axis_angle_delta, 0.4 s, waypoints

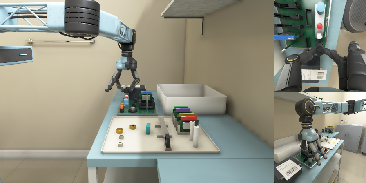R 624 364 88, -3 -1 -100, -99 -12 3, 21, tips 0 -24 175, 30 102 174, 0 20 178, -30 95 176. Camera 830 -856 321, -12 97 -20, 99 12 0

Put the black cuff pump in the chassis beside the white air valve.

position: 0.0 0.0 -1.9; gripper: 0.6; thumb: 0.0 1.2 -0.4; index: 0.0 0.6 -0.4; middle: 0.0 -1.6 -0.6; ring: 0.0 0.0 0.0
